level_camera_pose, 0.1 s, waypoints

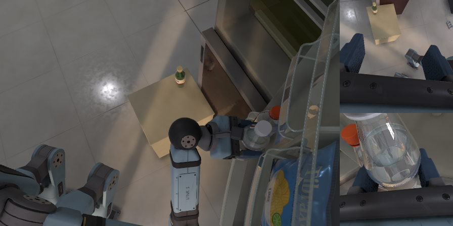R 157 597 152, 95 31 -2, -2 0 -100, 61. L -569 368 525, 76 65 0, 7 -8 -99, 94. Camera 1732, -7 93 36, 100 8 0
R539649288595531498498500400061 L358592381576565500507492401094

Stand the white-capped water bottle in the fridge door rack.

R545650286595531497497500400052
